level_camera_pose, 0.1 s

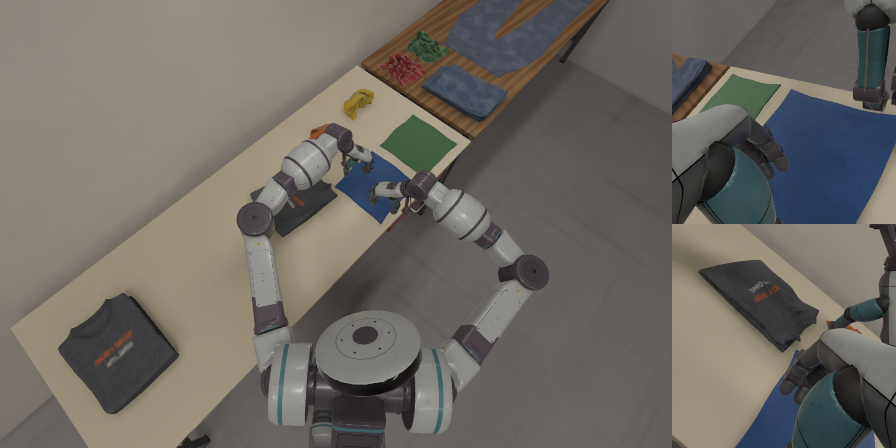R 224 1232 668, 6 100 -3, -82 6 57, 66, tips 21 14 153, 30 101 154, 6 101 154. L 115 1243 840, -14 99 -4, -94 -14 -30, 65, tips 21 -15 154, 30 -101 155, 6 -102 155. Base. Camera 2178, 2 90 43, 100 -2 0
R556808417506600497418506557066t500500500i500500500m500500500 L529811460486599496406486470065t500500500i500500500m500500500 B500500500

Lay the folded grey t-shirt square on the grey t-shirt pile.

R550808419504600497427505568066t500501500 L521811462488599496406488468066
